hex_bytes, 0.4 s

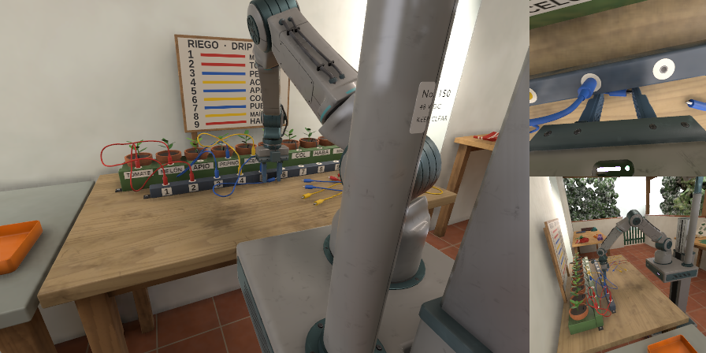R 28 350 877, -1 100 0, 96 1 28, 44. Base. Camera 367, 0 36 93, 100 -1 0

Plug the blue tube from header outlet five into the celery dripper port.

6CA7FC7938068038BBA14800800800
